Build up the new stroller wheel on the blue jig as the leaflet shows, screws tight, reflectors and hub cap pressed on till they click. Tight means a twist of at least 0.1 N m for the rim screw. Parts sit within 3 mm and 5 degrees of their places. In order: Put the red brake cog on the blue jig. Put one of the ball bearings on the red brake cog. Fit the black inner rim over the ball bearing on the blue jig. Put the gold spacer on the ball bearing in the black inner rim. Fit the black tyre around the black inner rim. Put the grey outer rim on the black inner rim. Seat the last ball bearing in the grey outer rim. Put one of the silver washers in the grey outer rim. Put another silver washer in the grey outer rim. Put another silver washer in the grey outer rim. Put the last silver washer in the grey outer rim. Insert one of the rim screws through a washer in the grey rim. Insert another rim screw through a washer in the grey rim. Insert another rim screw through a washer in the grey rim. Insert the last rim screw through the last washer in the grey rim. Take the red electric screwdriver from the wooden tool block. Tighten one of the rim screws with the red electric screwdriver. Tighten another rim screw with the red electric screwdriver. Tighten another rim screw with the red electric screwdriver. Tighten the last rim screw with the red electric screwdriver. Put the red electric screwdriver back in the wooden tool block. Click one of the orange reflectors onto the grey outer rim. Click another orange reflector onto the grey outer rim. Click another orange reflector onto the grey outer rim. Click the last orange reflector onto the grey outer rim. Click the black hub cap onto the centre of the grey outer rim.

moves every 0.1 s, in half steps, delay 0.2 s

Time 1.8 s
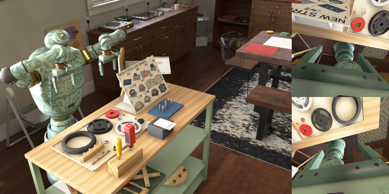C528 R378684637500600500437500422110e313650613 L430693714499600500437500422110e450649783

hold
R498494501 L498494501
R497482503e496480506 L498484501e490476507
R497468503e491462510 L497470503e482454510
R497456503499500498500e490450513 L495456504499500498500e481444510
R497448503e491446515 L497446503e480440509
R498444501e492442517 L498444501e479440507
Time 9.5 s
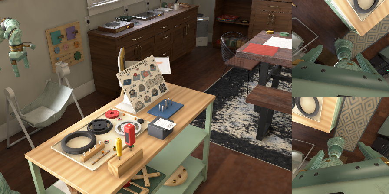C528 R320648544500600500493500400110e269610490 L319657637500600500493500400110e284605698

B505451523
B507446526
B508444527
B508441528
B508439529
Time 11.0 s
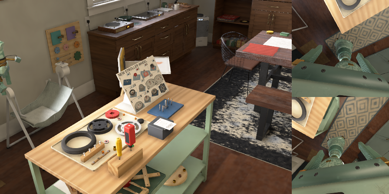C528 R345648493500600500519500402110e311610432 L320657583500600500519500402110e269606636

B501496502
B502495503
B504490505
B506485507
B509479510
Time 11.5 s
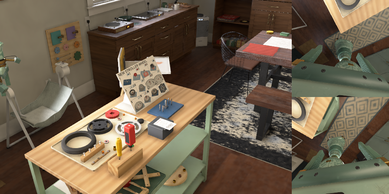C528 R348648492500600500521500402110e315610429 L321657581500600500521500402110e270606632

B511475513
B512470516
B514466518
B517461521
B518457522
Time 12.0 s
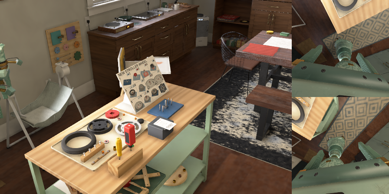C528 R359648484500600500527500404110e328610421 L327657572500600500526500404110e273606621

B519454523
B521449526
B522447528
B525443530
B526441530
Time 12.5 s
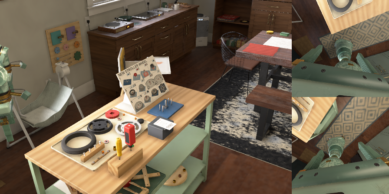C528 R376648474500600500535500406110e353610408 L337657559500600500535500406110e280606602

B526438532
B527436533
B528435534
B529433535
B529432535
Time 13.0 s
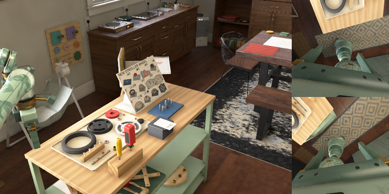C528 R403648463500600500546500411110e388610394 L354657542500600500546500411110e291606579

B530431536
B530431536
B530430536
L500502500 B530431536
B530433535
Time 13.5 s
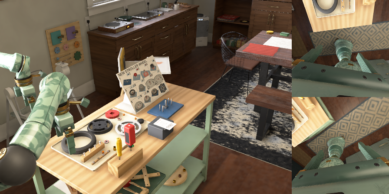C528 R433648455500600500557500418110e428610384 L374657526500600500557500418110e307606554

B529433535
B528434534
B527436533
B526439532
B526440531
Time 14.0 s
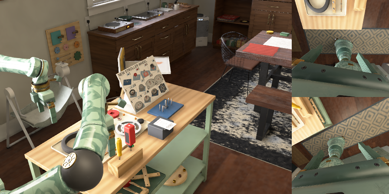C528 R464648450500600500567500426110e467610380 L396657513500600500567500426110e326606532

B525442530
B523445528
B521450526
B520453525
B519456523
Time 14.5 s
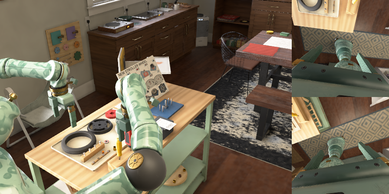C528 R490648449500600500575500434110e500610380 L416657505500600500575500434110e343606517

B517460520
B515464518
B513469516
B511473514
B508478511
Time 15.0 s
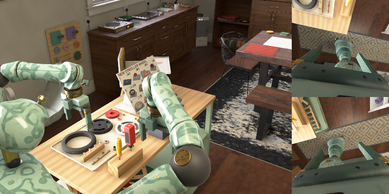C528 R508648451500600500580500440110e523610382 L429657501500600500580500440110e357606507

B507483509
B505488506
B503492504
hold
B502497502
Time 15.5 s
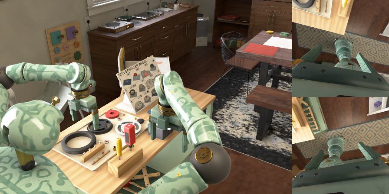C528 R515648452500600500582500442110e532610384 L435657499500600500582500442110e362606503

B505494504
B508489507
B511484509
B515480511
B517477514
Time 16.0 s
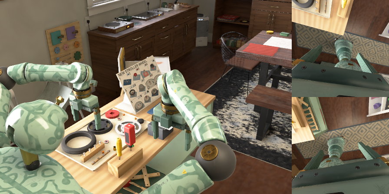C528 R519648454500600500583500444110e538610386 L438657500500600500583500444110e366606502

B519474516
B522470518
B524467519
B526465520
B527464521
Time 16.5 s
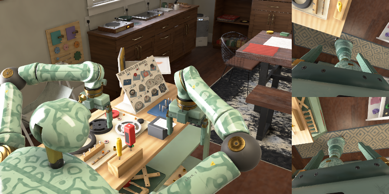C528 R533648461500600500586500449110e557610395 L450657502500600500586500449110e377606500

B528463523
B529462524
B529461523
B529461523
B527463522
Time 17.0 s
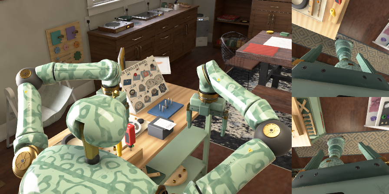C528 R552648473500600500590500456110e581610408 L465657506500600500590500456110e394606498

B526464521
B525467520
B524469519
B522471517
B519474515
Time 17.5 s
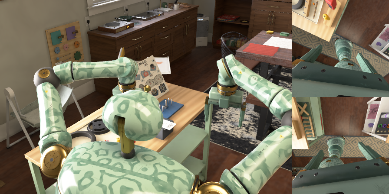C528 R570648486500600500593500464110e603610423 L481657512500600500593500464110e409606497

B516477513
B513481511
B511486509
B508490506
B504494503
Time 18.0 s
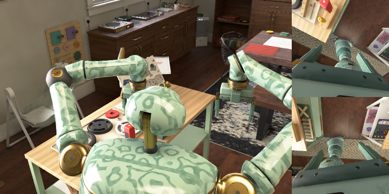C528 R579648492500600500595500468110e615610432 L489657515500600500595500468110e418606497

hold
B500500500
B502500501
B504499502
B505498502
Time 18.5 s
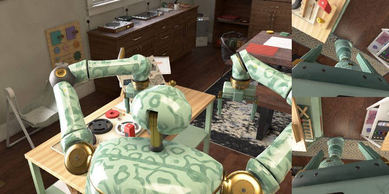C528 R580648494500600500595500469110e617610434 L490657515500600500595500469110e419606498

B507497503
B508497504
B510496505
B513495507
B515495508
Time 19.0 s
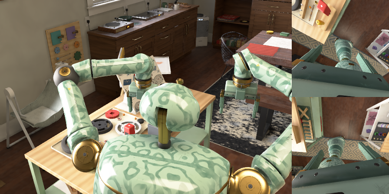C528 R583648498500600500595500470110e619609439 L492657519500600500595500470110e418607499

B516494508
B517494508
B519493509
B520493510
B521493510
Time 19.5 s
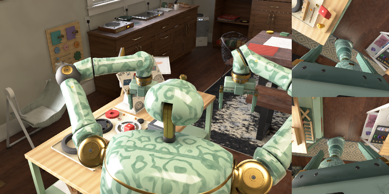C528 R585648509500600500596500473110e623609450 L494657527500600500596500473110e421607504

B522492511
B523491511
B524491512
B524491512
B525491512
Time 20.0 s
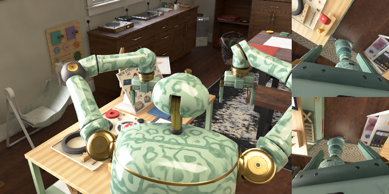C528 R589648523500600500597500477110e629609465 L497657537500600500597500477110e425607511

B526491513
B527491515
B527490514
B528489513
B529489513
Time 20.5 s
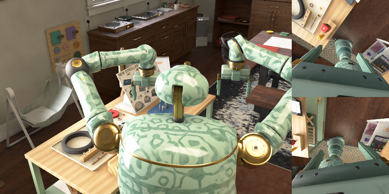C528 R591648538500600500598500481110e637609481 L499658548500600500598500481110e430605519

B529490514
B530489515
B530489515
B530489515
B530489514
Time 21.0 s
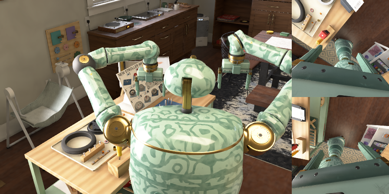C528 R595648558500600500599500487110e643609502 L502657562500600500599500487110e435605528

B530489514
B531489515
B530490515
B529490514
B529489514
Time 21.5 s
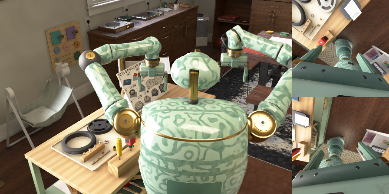C528 R597648575500600500600500492110e648609524 L504658575500600500600500492110e438605538

B528489514
B528490514
B528490513
B527491513
B525491513
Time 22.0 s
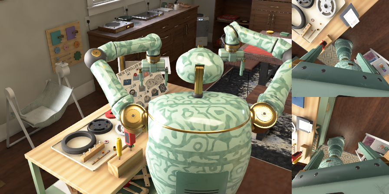C528 R598649595500600500600500498110e650610546 L505658590500600499600500498110e443606550

B524491512
B524491512
B524491511
B522492511
B520493510
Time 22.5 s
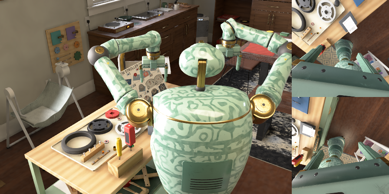C528 R598648608500600500600500502110e653610564 L505658599500600500600500502110e445606558

B519493509
B519493509
B517494509
B515494508
B514495507
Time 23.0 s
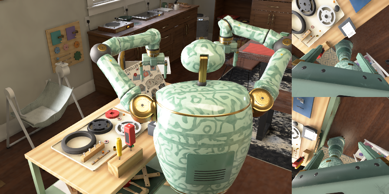C528 R597648620500600500600500505110e654610577 L505658608500600500600500505110e446606565

B513495506
B511496505
B509497504
B508497504
B506497503
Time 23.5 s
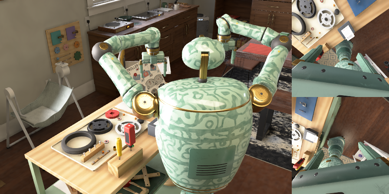C528 R597648627500600500600500508110e654610586 L505658613500600500600500507110e447606569

B505498502
B503499502
hold
hold
hold
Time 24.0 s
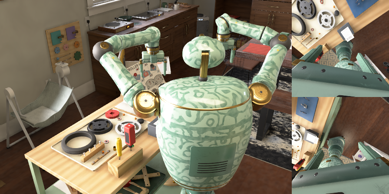C528 R596648630500600500600500508110e654610589 L505658615500600500600500508110e447606570

hold
hold
hold
hold
hold
B501499500
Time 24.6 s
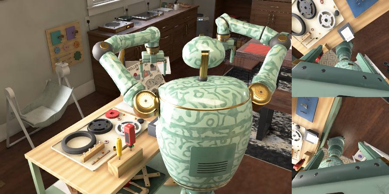C528 R597648630500600500600500508110e654610589 L505658614500600500600500508110e447606570

B504497501
B507495503
B511492504
B514489505
B518487506
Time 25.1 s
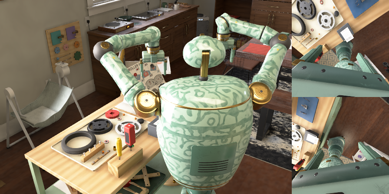C528 R598648634500600500600500509110e656610593 L506658618500600500600500509110e449606573

B520485507
B522483508
B524482509
B526481509
B527480509
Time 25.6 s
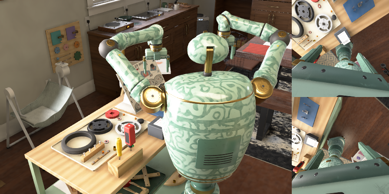C528 R602648646500600500599500512110e661610607 L511658627500600500599500512110e455606581

B528479509
B528479509
B528479510
B526480509
B524482508
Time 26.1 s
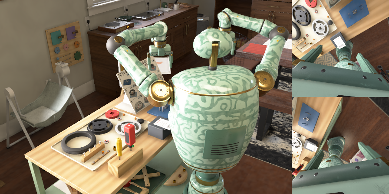C528 R607648663500600500599500515110e667610627 L517658642500600500599500515110e462606594

B523483508
B521485508
B518486507
B515488505
B512491504
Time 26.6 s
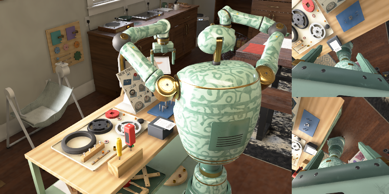C528 R610648679500600500598500518110e672610643 L521658654500600500598500518110e468606603

B509494503
B505496502
hold
hold
hold
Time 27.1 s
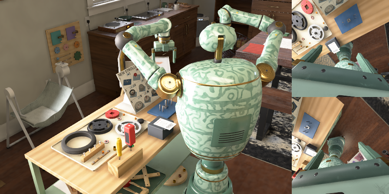C528 R611648682500600500598500519110e673610648 L522658657500600500598500519110e470606607

hold
hold
R511500500500510500500 L477518503
R523498497500520500500 L455540506
R529498496500528500500 L434556508500498500500
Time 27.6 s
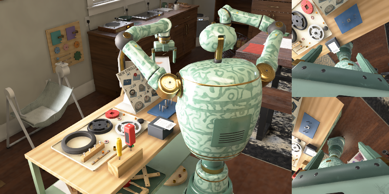C528 R612648682500600500599500516110e674610648 L520659657500600500598500519110e468607607

R533498497500534500500 L424564510
R538500497500538500500 L420568512500498500500
R539500499500538500500 L422568511
R539500499500536500500 L420568512501498502500
R538498497499536498500 L420568512
